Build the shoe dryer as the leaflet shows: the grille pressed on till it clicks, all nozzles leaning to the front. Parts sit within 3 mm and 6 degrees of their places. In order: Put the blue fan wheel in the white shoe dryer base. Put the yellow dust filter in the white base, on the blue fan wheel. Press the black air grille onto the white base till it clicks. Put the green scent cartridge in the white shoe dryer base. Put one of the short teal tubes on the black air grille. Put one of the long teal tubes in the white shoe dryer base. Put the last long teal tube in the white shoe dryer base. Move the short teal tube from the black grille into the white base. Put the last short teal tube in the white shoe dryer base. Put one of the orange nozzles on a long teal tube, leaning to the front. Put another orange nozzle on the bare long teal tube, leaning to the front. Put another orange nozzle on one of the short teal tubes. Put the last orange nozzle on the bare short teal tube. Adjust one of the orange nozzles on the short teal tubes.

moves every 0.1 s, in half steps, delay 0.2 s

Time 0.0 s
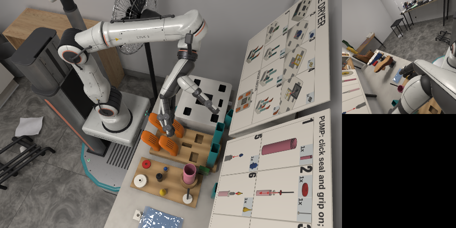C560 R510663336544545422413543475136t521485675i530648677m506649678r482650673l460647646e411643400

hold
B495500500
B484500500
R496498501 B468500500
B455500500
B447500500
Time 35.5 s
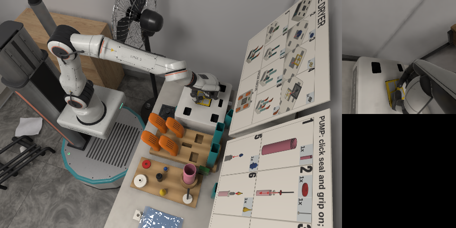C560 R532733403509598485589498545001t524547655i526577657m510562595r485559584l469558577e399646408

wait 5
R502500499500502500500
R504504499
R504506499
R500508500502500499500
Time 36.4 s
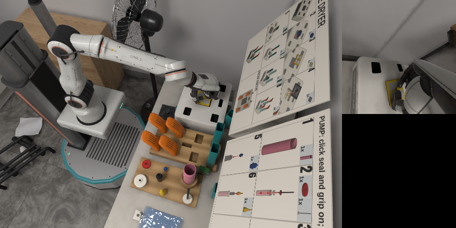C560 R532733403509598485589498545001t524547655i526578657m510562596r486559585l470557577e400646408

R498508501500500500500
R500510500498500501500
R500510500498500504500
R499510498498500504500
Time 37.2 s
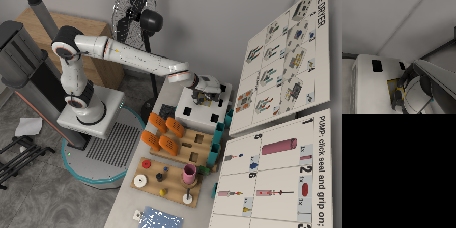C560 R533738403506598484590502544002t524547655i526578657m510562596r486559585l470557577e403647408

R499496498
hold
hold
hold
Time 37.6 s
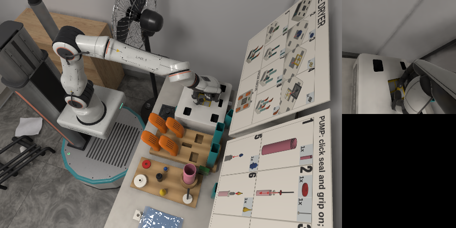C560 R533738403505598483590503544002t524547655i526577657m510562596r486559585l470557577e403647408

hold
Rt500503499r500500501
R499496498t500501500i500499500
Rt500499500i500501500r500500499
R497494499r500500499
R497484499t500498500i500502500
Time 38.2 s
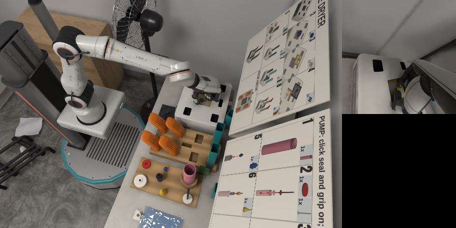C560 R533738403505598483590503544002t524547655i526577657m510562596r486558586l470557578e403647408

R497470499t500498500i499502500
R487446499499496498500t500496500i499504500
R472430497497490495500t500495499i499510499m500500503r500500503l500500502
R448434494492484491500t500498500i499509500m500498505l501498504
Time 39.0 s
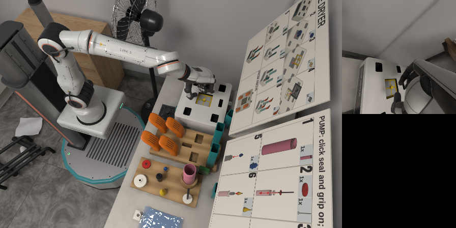C560 R523722401515597478584500554012t524542655i525589657m509561601r486558588l470555581e389644410

R416536489491478489500m500501502r500500503l500501502
R423544489489478491500r500499502
R428548490489478491500r500499502
R436550490490480492500
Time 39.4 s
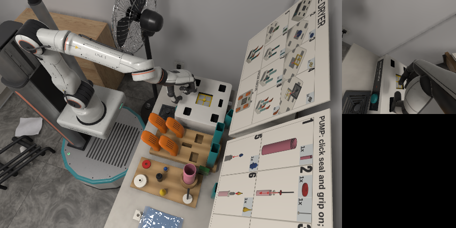C560 R505725399529592474573496568011t524543655i525590657m509561604r486558592l469555584e369644414

R440554489491482494500
R450554490494486494500
R462554489495490496500
R477546491496492498500
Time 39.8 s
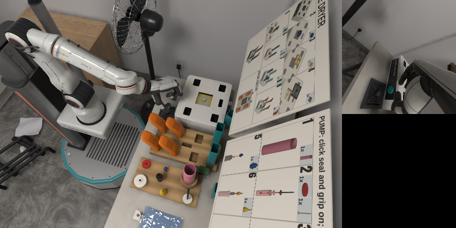C560 R492735397540587473561497579011t524544655i525590657m509562605r486557594l469556585e358646419

R487538494
R493524497498498501500
R498512497
hold
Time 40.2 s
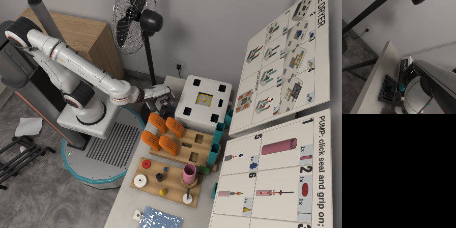C560 R486745395545585473556497583011t524543655i525590657m509562605r486557594l469556585e358646421

hold
hold
R500502500
R502506499500502500500
R503510498
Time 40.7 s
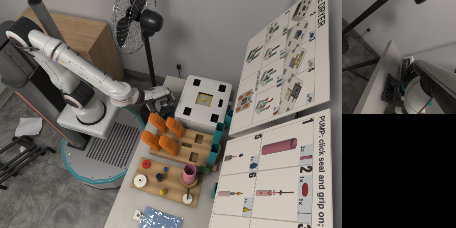C560 R486747395545585473556497583011t524543655i525590657m509562605r486557594l469556585e359646421

R503510498
R502510499
R502510499
R502510499
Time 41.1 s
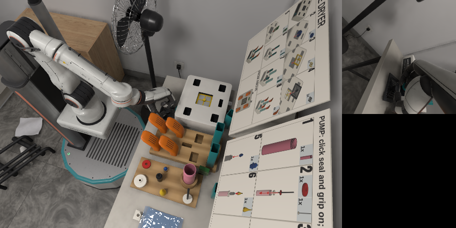C560 R486749394544585472557498582011t524543655i525590657m509562605r486557594l469556585e360645420

R502510499
R502510499
R501508497
R500500500
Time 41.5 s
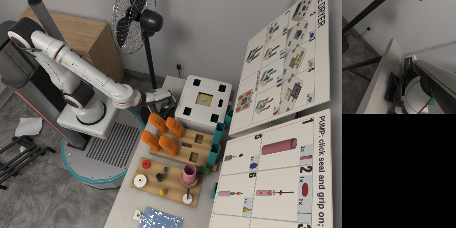C560 R487751394544585472556498583011t524543655i525590657m509562605r486557594l469556585e362645419

hold
Rt501500500
R499498498
hold
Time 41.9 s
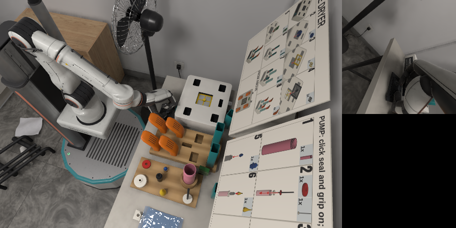C560 R487752394544585472556498583010t524544655i525590657m509562605r486557594l469556585e362645419

hold
Ri500499500
Rt500505500i501495500
hold
Ri501494500
Rt500502500i500494500
R499500498t500498499i500499499
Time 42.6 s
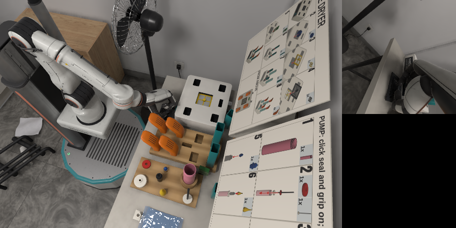C560 R487752394544585472556497583004t525548655i526586657m509562605r486557594l469556585e362645419

R499502498t500501498i500498498m500500499r500500499l501500499
R500504500t501505497i501495496m500500495r500500496l501500496
Rt501507497i501494497
R498502501t501506498m500500495r500500496l501501496
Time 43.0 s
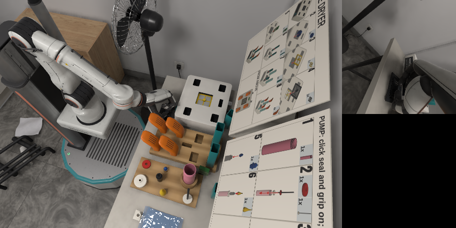C560 R487752394544585472556497583004t524548654i526583656m509562604r486557593l470556584e362645419

Rt501507498i501494498m500500496r500500496l501501496
Rm500500496r500500496
R499502498m500500496r500501496l500501497
Rm500500496r500501496l500501497
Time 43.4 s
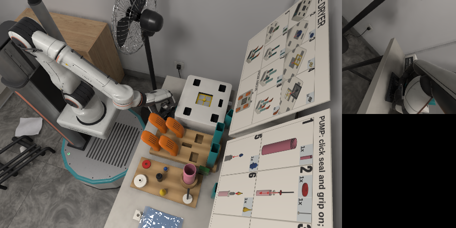C560 R487752394544585472556497582002t525549653i526582656m509562598r486557587l470557578e362645419

Rm500500496r499501496l500501497
R500502500m500500496r499501496l500501497
R500500500
Rm500502498r500502498l500501498
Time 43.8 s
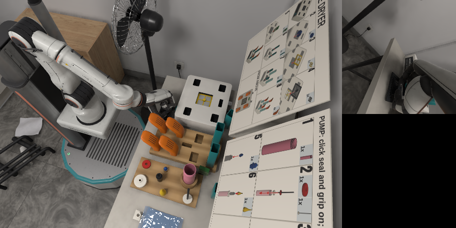C560 R487752394544585472556497583002t525549654i526583656m509562592r486558582l470558575e362645419

hold
hold
R496498501m500501499r499502499
R489492505501500502500
R478480514504496507500
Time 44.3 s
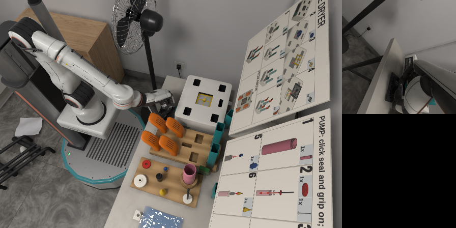C560 R487752394544585472556497583003t525549654i526583656m509564590r486560580l469559572e362645419

R470464524507490510500
R478444532505484516500
R495428537502484518500
R525422534499494510500
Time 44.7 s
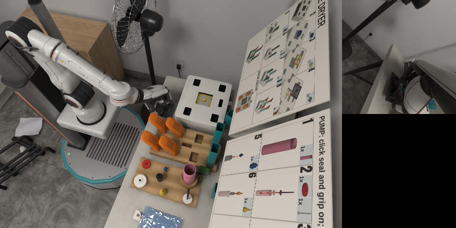C560 R483748398542588476554497584003t525549654i526583656m509564589r485561579l469559572e358646421

R548426529494504499500
R559442521494514487500
R564458513497520481500
R570472504500516481500
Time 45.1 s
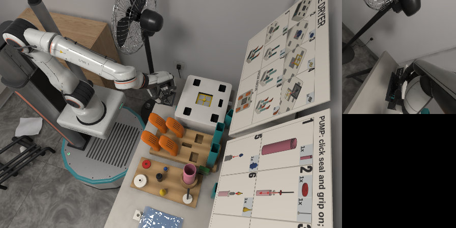C560 R488731405538589475551502586003t525549654i526583656m509564589r485561579l469559572e356646419

R578478499500508486500
R591488493500502493500
R600494489501498497500
R599502487
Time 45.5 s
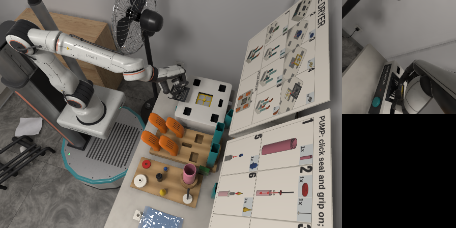C560 R502726406544585470559498581003t525549654i526583656m509564589r485561579l469559572e361645415

R589508487502498499500
R573512488
R557516489
R535518491
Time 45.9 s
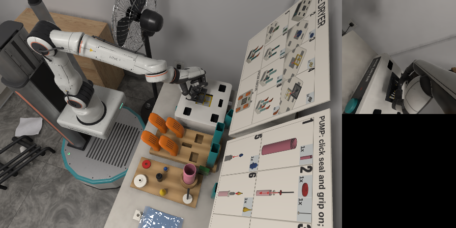C560 R523726404543586471558498581003t525549654i526583656m509564589r485561579l469559572e382643411

R518516495
R505512497
R499508498
hold
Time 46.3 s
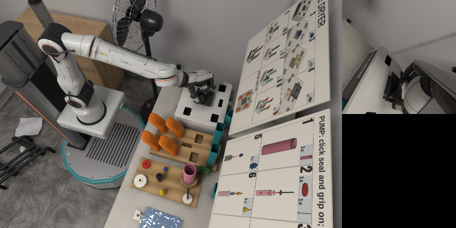C560 R532730403544585472558498581003t525549654i526583656m509564589r485561579l469559572e392644409

hold
hold
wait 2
R500502500499498503500
R503504501498496504500
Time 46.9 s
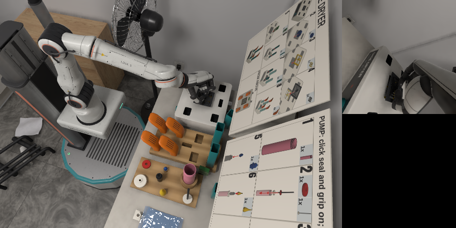C560 R532731403544585472558497582003t525549654i526583656m509564589r485561579l469559572e392644409

R503508501
R500510500
R497510499
R497510499
